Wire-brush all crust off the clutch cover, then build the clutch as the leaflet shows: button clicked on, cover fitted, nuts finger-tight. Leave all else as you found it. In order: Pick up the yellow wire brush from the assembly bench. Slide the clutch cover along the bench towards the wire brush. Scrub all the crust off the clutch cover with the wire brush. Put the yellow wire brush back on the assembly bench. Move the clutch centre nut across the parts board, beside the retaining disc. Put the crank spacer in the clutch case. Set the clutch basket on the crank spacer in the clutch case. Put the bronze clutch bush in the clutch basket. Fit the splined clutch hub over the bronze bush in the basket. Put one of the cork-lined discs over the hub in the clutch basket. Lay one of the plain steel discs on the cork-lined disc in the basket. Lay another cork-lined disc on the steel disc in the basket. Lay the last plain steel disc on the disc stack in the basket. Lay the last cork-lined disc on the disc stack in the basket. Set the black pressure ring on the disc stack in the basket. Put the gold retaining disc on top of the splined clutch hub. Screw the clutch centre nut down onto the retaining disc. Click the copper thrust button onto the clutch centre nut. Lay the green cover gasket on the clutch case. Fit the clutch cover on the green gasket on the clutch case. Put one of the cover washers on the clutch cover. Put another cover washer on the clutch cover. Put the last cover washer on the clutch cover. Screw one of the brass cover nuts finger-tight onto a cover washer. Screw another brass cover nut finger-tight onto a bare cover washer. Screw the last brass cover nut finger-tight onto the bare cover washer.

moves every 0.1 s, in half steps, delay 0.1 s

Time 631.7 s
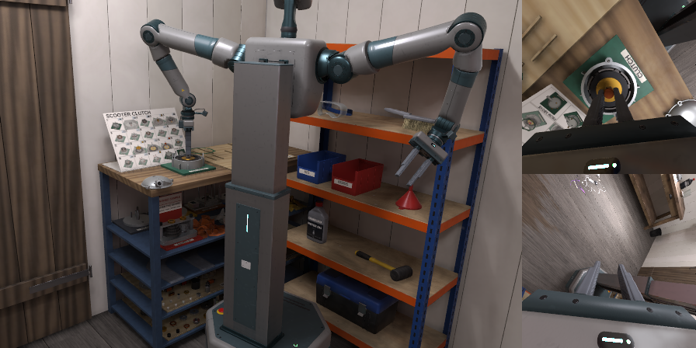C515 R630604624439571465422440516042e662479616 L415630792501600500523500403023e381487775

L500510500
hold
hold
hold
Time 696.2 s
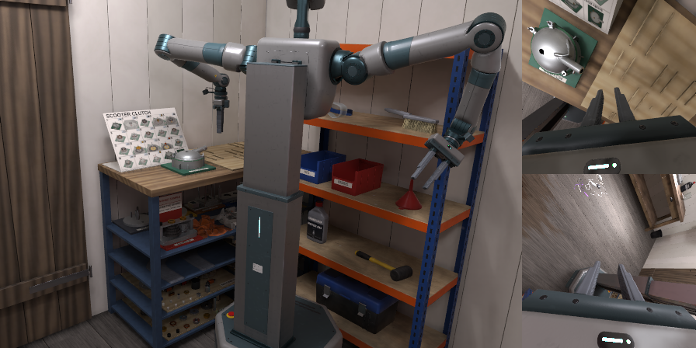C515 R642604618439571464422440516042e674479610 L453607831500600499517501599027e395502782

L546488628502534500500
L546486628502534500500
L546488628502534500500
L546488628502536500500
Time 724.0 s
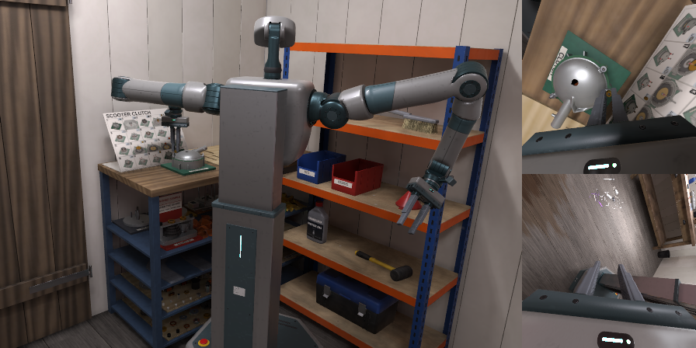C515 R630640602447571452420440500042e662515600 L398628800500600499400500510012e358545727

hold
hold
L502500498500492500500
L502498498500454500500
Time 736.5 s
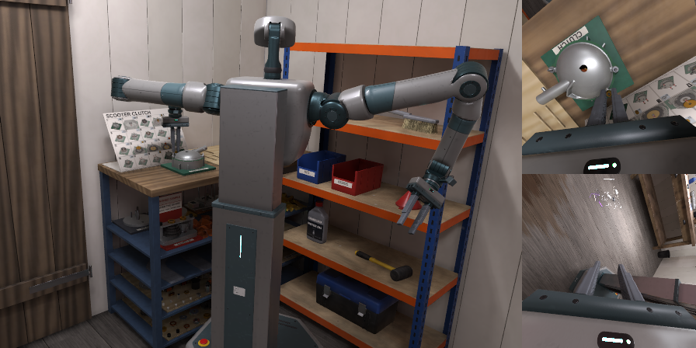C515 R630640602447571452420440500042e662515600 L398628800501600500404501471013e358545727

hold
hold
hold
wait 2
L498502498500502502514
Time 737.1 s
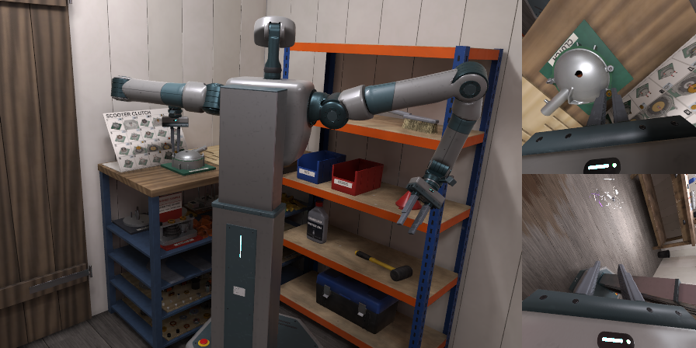C515 R630640602447571452420440500042e662515600 L398628800500600500401500483013e358545727

L498502498500502502508
hold
hold
L504494498
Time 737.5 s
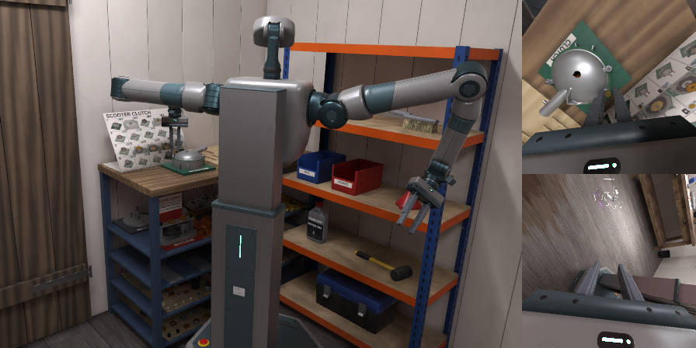C515 R630640602448571452420440500042e662515600 L397628800499600500401499484021e358545727

L504482498500500498500
L512462500
L526442503
L552440512500498500506
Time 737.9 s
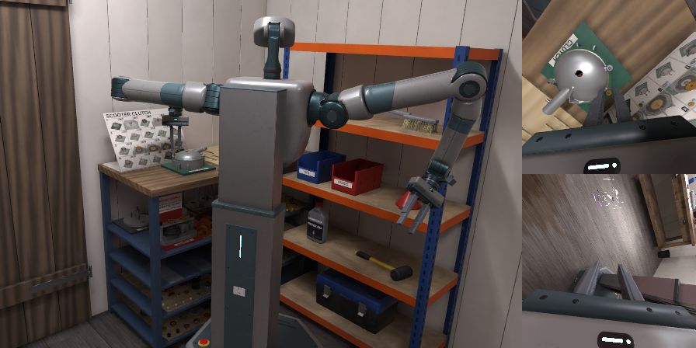C515 R630640603447571452420440500042e662515600 L398626800500600499401500484021e358545727

L583452523500494500500
L601470533500476500500
L603482537500450500500
L593488535500422500500
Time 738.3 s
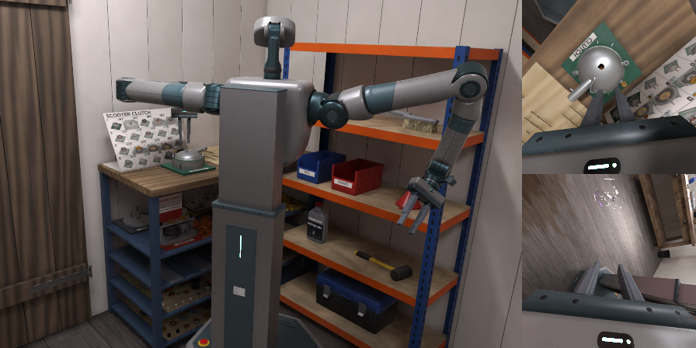C515 R630640602447571452420440500042e662515600 L411617804500600500402500479027e362547735

L583490533500400500500
L575492532500386500500e542512567
L573492532500380498500e544508563
L573494534500380498500e546506562
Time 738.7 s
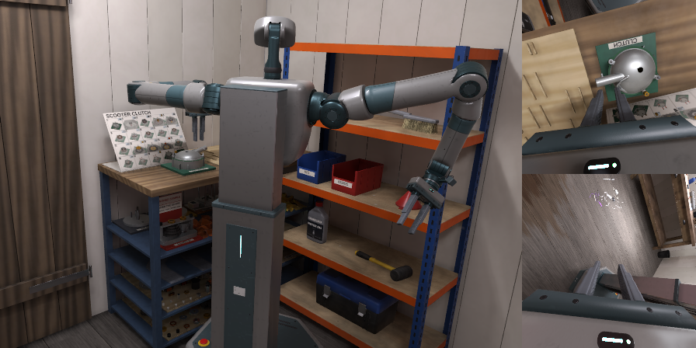C515 R630640602447571452420440500042e662515600 L427615811500600499429499429027e370551749

L573496534500380500500
L573498532502380500500
L571504530502378500500
L571510528502378500500
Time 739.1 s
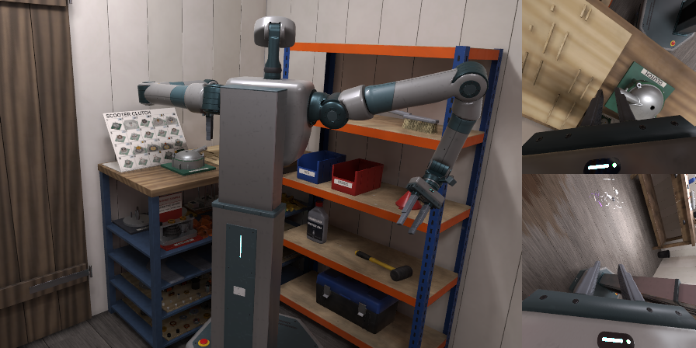C515 R630640602447571452420440500042e662515600 L441614817500600499498499400027e378552760

L571514528500380500500
L573516528502380500500e556512550
L573518528502380500500e558514548
L573518528502380500500e557512544
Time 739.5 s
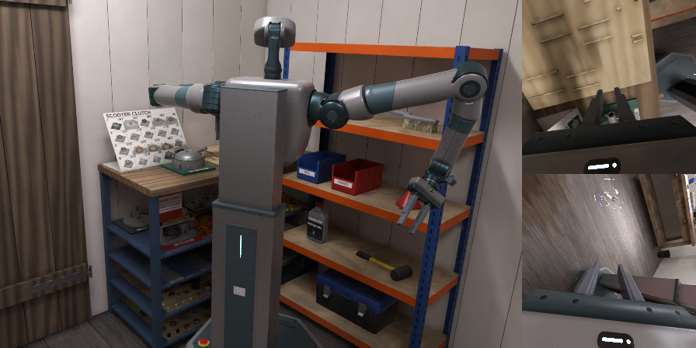C515 R630640602447571452420440500042e662515600 L454617823500600499568500426027e388555770

L571518528502380498500
L571516528502380498500
L571516528502378500500
L571518528500378500500
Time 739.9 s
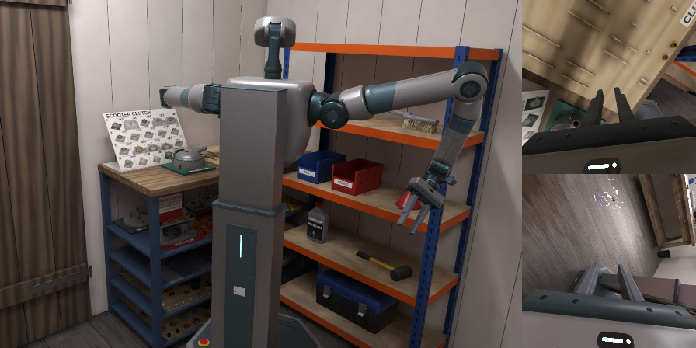C515 R630640602447570452420440500042e662515600 L467620829500600500600500493027e399558778

L571518528500380500500
L573520526500382500500
L573518524502384500500
L582522517502398500500e577516531
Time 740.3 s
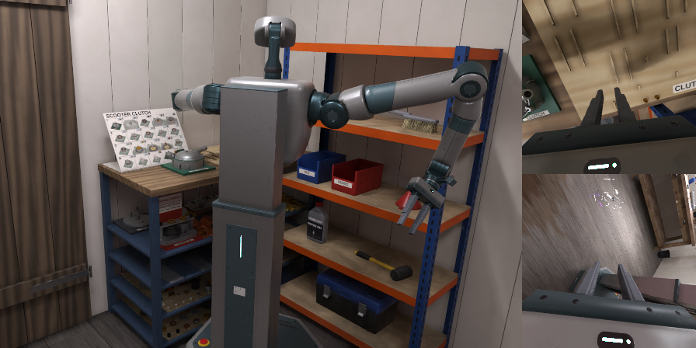C515 R630640602447571452420440500042e662515600 L481624834500600500577500564027e412561785

L594528505502420500500e581514529
L608534494502448500500e591522527
L617538486e597530523
L607536483e591526519
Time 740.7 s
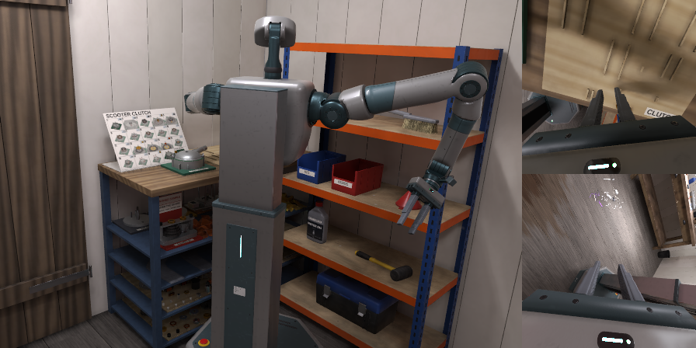C515 R630640602447571452420440500042e662515600 L498629836499600500533500594027e426565790

L580528487
L546516492
L518506495500500498500
hold
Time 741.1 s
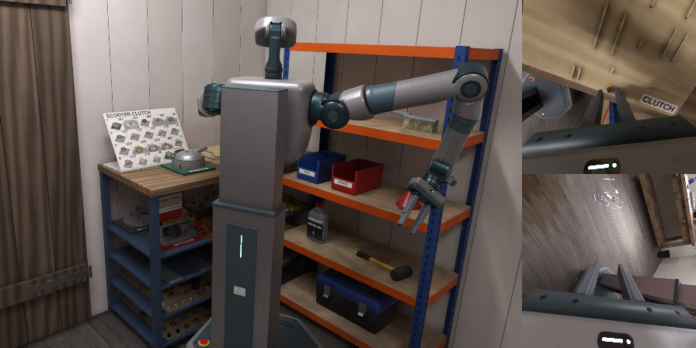C515 R630640602447570452420440500042e662515600 L514635834499600500530500595027e440568793

hold
hold
hold
L498510498
L498522498
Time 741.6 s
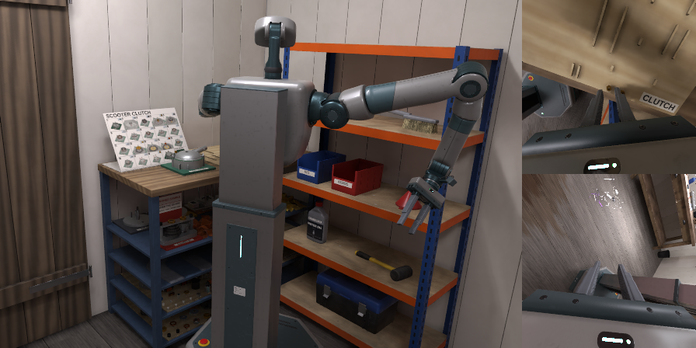C515 R630640602447570452420440500042e662515600 L515635834500600500529500596027e440569793

L496538498
L496542498
L496536498
L498520500
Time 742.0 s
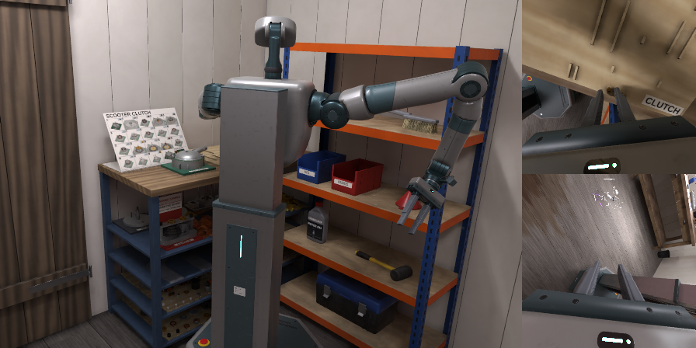C515 R630640602447571452420440500042e662515600 L514641834499600500529500596027e440572793

L498508500
hold
hold
L498498498500500500473
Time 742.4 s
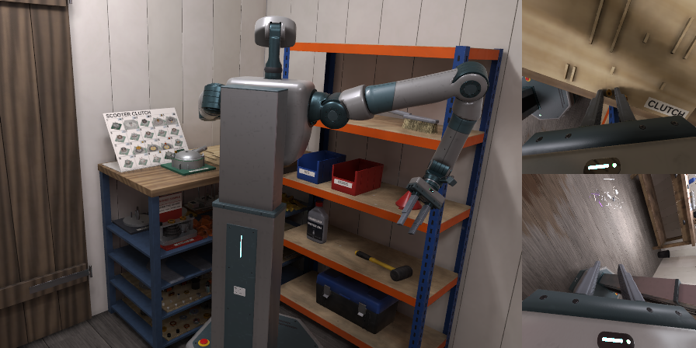C515 R630640602447571452420440500042e662515600 L515644834500600500529500596027e440573792

hold
hold
hold
hold
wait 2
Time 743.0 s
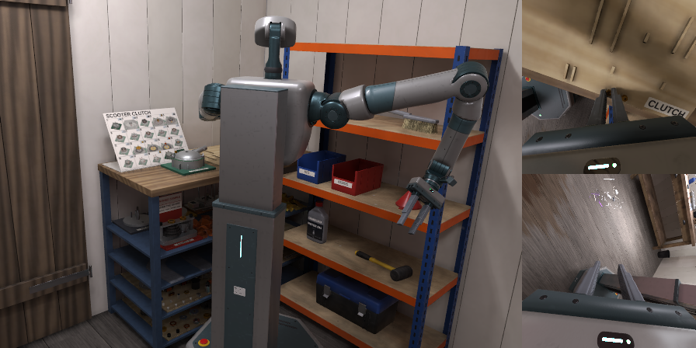C515 R630640602447571452420440500042e662515600 L515644834499600500529500596012e440573792

hold
L498490500
L494480500
L480462501
L460448503
L428440506
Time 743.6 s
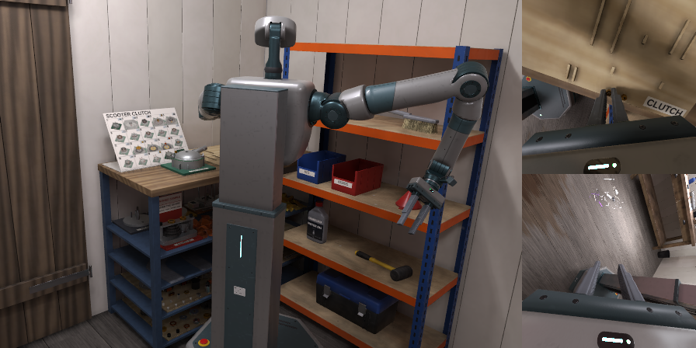C515 R630640602447570452420440500042e662515600 L514641834499600500530500596012e439572792

L400440507
L380444500
L376446494
L375454476500496500500
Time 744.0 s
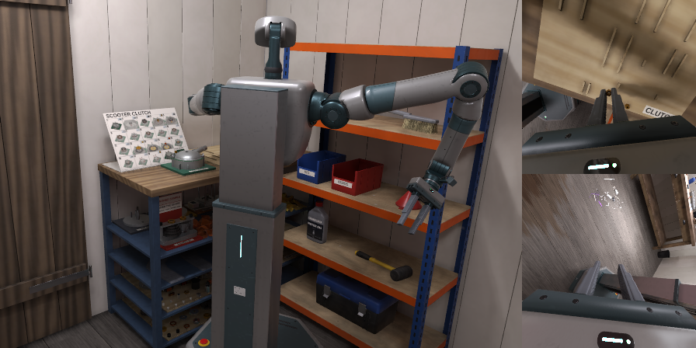C515 R630640602447570452420440500042e662515600 L498630835500600501529499596012e425566790

L377460458500492500500
L378464444498486500500
L378468438498480500500
L378468436498474500500
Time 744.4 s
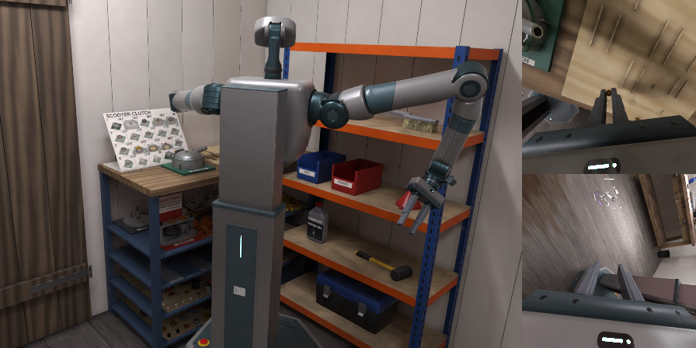C515 R630640602447571452420440500042e662515600 L476623829500600501525499597012e405562781

L378470434498472500500
L378470432498470500500
L378472432498470500500
L380480432498470502500
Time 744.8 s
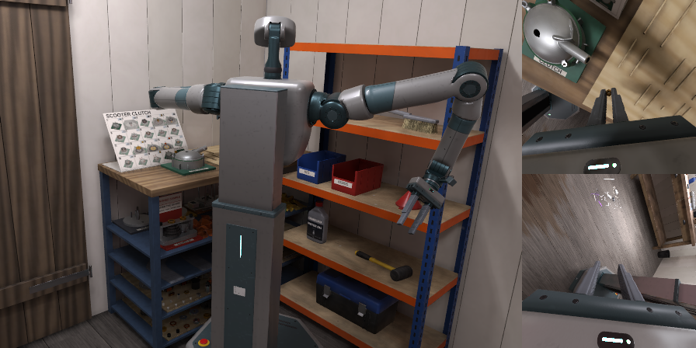C515 R630640602447571452420440500042e662515600 L454617817500600501509499600012e385557767

L380488430498470502500
L382496428498470500500
L380502426498470500500
L380506426498472500500
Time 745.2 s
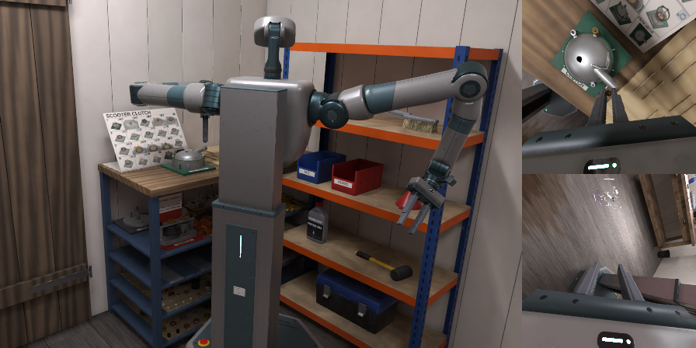C515 R630640602447571452420440500042e662515600 L432615804499600501490499599012e369551748

L380510428498472500500
L384512436500472500500e452462382
L390512444500474500500
L413510459500480500500
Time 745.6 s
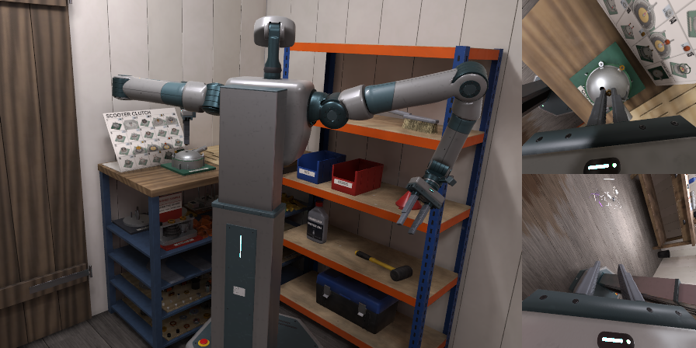C515 R630640602447571452420440500042e662515600 L410617791500600500472500596012e358542725

L439506472500486500500
L468502487500492502500
hold
hold
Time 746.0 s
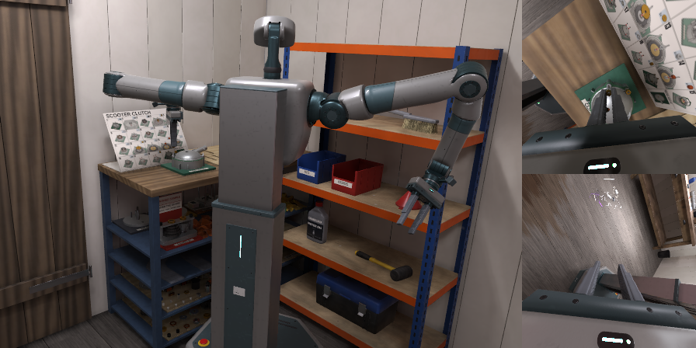C515 R630640602447571452420440500042e662515600 L398618786500600500462500592012e355539714

hold
hold
L500506498
L500514498
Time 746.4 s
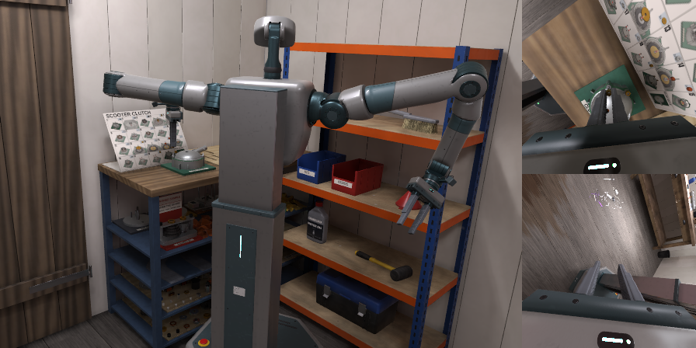C515 R630640602447571452420440500042e662515600 L398618786499600500462500592012e355539714

L500528498
L500536498500500498500
L500536498
L500530498
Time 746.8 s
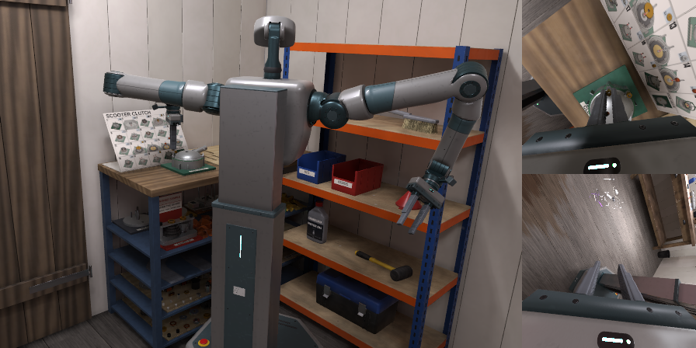C515 R630640602447571452420440500042e662515600 L398623786499600500462500592012e355539715

L500522498
L500512498
hold
hold
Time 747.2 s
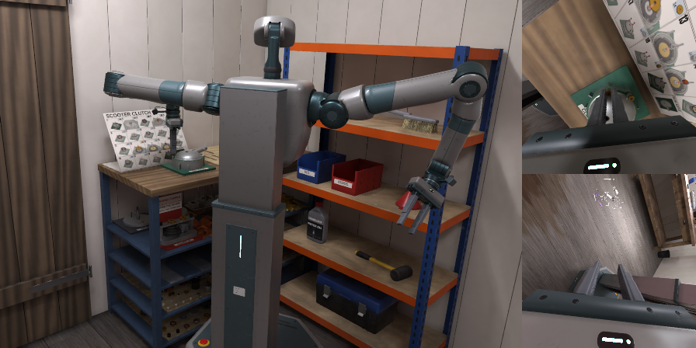C515 R630640602447571452420440500042e662515600 L398627786500600500462500592012e355539716

hold
hold
L498502498500546500500
L498502498500592500500
L498502498500624500500e500502500
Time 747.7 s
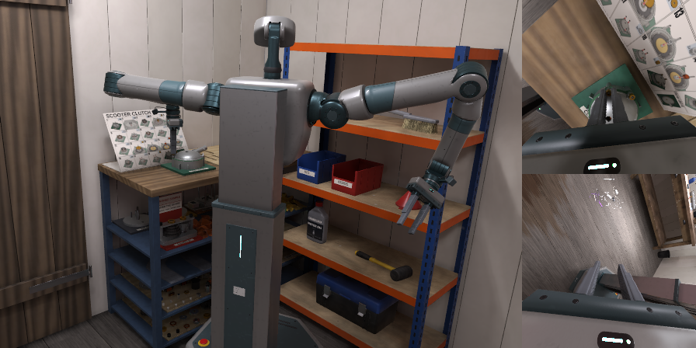C515 R630640602447571452420440500042e662515600 L398627786500600500476500597012e355539716

L498502498500630500500
L498502498500632500500
L498502498500632500500
L498502498500632500500e498500496
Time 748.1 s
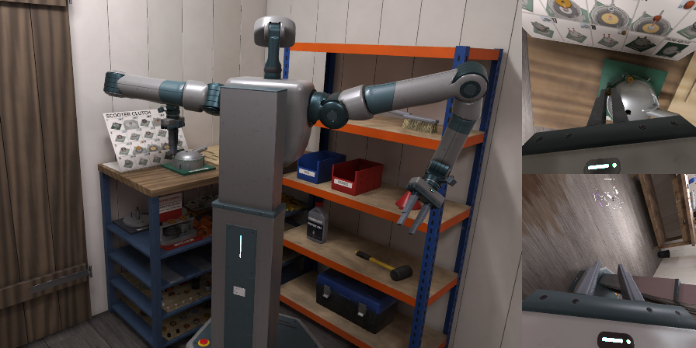C515 R630640602447571452420440500042e662515600 L398627786500600500554500584012e355539716

L498502498500632500500
L498502498500632500500
L498502498500632500500e500502500
L498502498500634500500
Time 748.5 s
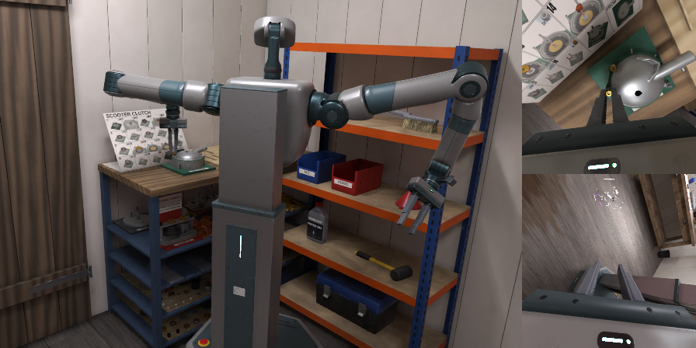C515 R630640602447571452420440500042e662515600 L398627785500600500599500517012e355539715

L498502498500634500500
L498502498500632500500
L498502498500632500500e500504500
L498502498498632500500
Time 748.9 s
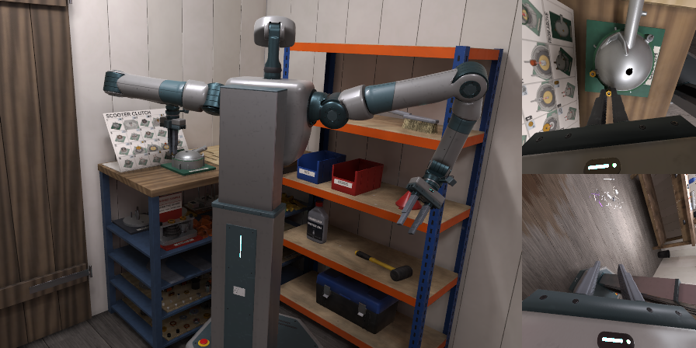C515 R630640602447571452420440500042e662515600 L398627785500600501579500438012e355539715

L498502498498632500500
L498502498500632500500
L498502498500632500500
L498502498500632500500e502504504
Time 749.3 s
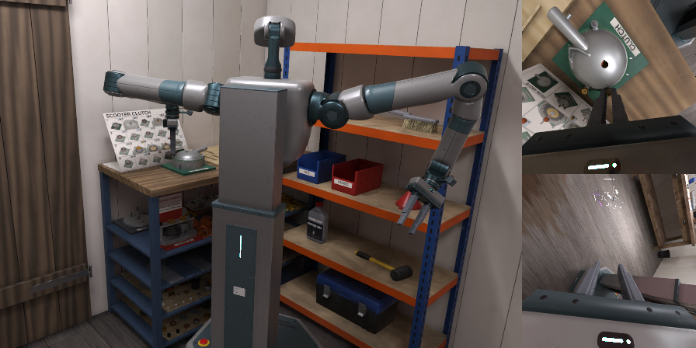C515 R630640602447571452420440500042e662515600 L398628786500600500508500400012e355539715

L498502498500632500500
L498502498500634500500
L498502498500634502500
L498502498500632502500e500504502
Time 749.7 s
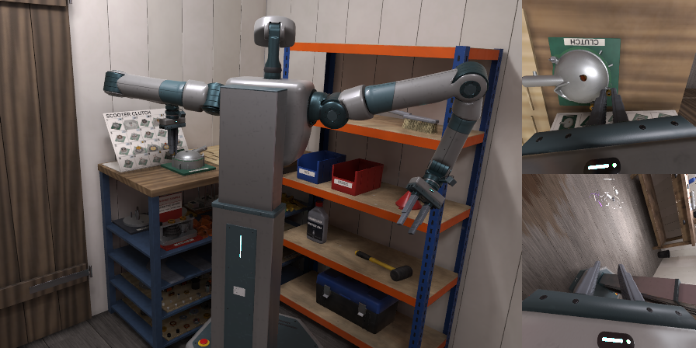C515 R630640602447571452420440500042e662515600 L398628786501600500431501427012e355539715

L500502498500632502500
L500500498500630500500
L500500498500596500500
L498500498500550500500
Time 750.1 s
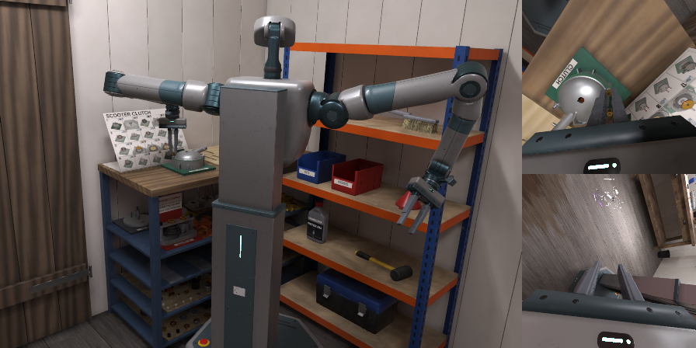C515 R630640602447571452420440500042e662515600 L398628786500600500400500500012e355539715

hold
hold
hold
L498500498500500502514
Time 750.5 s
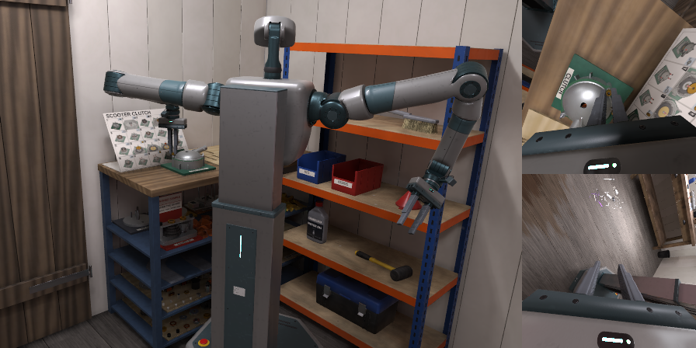C515 R630640602447571452420440500042e662515600 L398628786500600500401500513012e355539715

L498500498500500502509
hold
hold
L500500500500484500500
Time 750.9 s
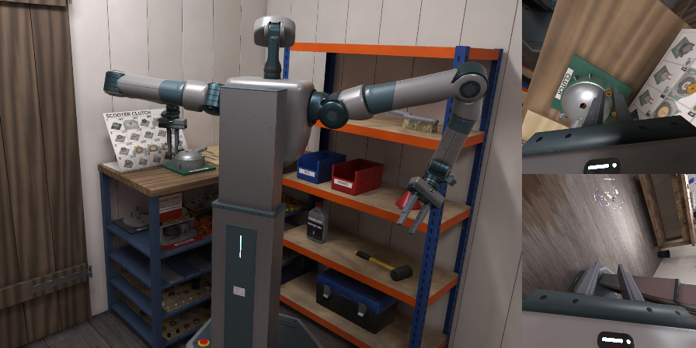C515 R630640602447571452420440500042e662515600 L398628786499600500401499513021e355539716

L500498498500440500500
L498496498500400500500e500502500
L498496498500376500500
L498496498500370498500
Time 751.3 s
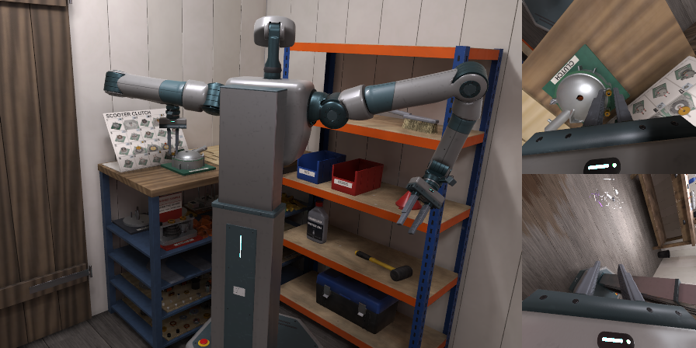C515 R630640602447571452420440500042e662515600 L398628786499600500404499472021e355539716

L498498498500368498500e498506496
L498498498500368500500
L500498498500370500500
L500500498500370500500
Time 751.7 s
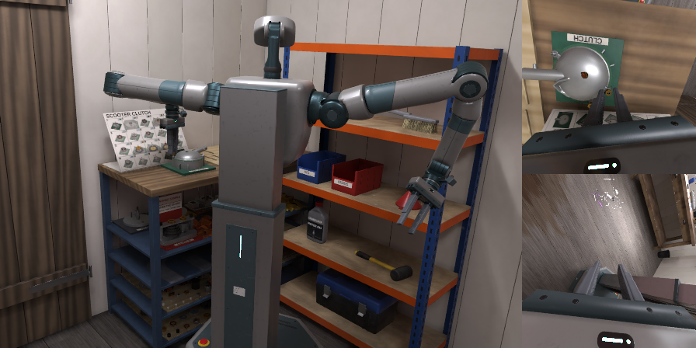C515 R630640602447571452420440500042e662515600 L397627786500600499456499410021e355539716

L500500498500368500500
L500498496500368500500
L500498496500368500500e500502498
L500498498502370500500
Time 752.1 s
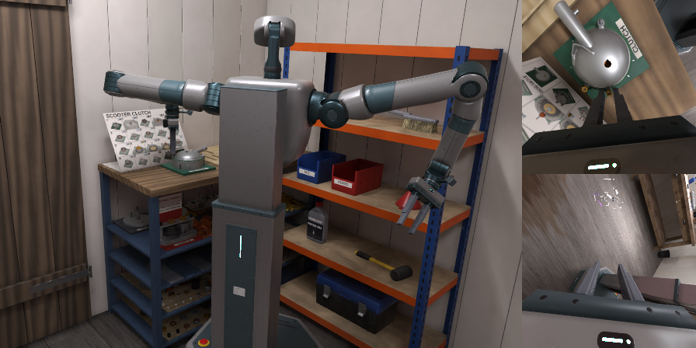C515 R630640602447571452420440500042e662515600 L398628785500600499537499407021e355539716

L500498498502370500500
L500498498500368500500
L500498498500368500500e500502500
L500500498500368500500
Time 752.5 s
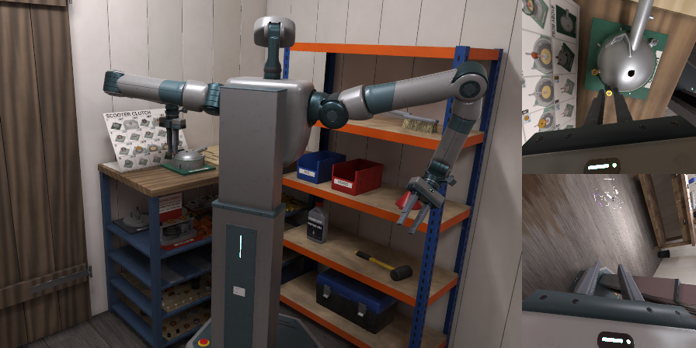C515 R630640602447571452420440500042e662515600 L398627785501600500593499464021e355538715

L500500498500370500500
L500498498500370500500e500502500
L500498498500368500500
L500498498500368500500
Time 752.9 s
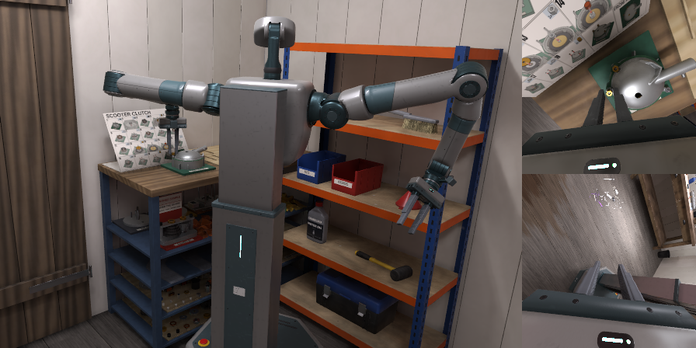C515 R630640602447571452420440500042e662515600 L398627785500600500590500545021e355539715

L500498500500368500500e500504502
L500498500500368500500
L500500500500370500500
L500500498500370500500
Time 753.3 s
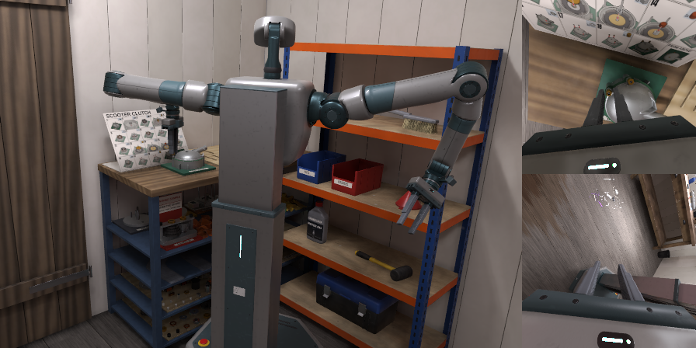C515 R630640602447571452420440500042e662515600 L398627786500600500527499596021e355539715

L500500498500380500500e500506502
L500498498500418500500
L498500498500462500479
hold
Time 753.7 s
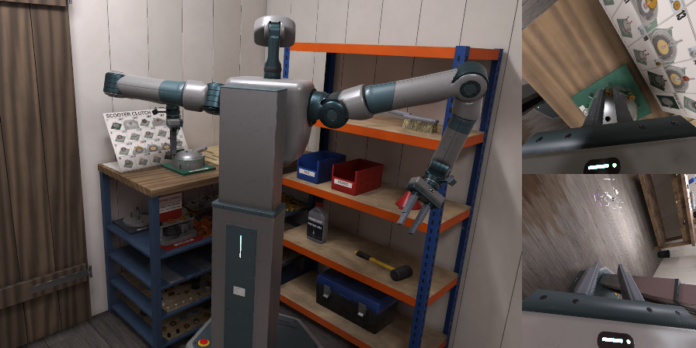C515 R630640602447571452420440500042e662515600 L398627786500600500463500593021e355540715

hold
hold
L500500498500510500500
L500500498500550500500
